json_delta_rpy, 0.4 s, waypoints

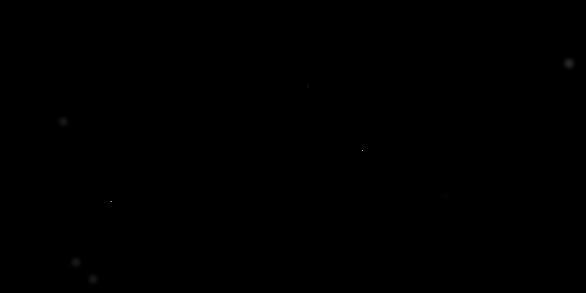R 742 -707 1251, 64 -55 -55, -65 -76 0, 110. L 1244 54 1258, 87 25 -42, 27 -96 -1, 0. Camera 754 126 2193, 17 -37 -91, -90 -44 1

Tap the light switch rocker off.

{"right": {"position": {"x": 0.4, "y": -0.6, "z": -0.2}, "rotation": {"roll": 0.2, "pitch": 0.1, "yaw": -0.5}}, "left": {"position": {"x": -24.8, "y": -17.9, "z": 0.0}, "rotation": {"roll": -0.2, "pitch": -0.5, "yaw": -0.6}, "grip": 0.36}}
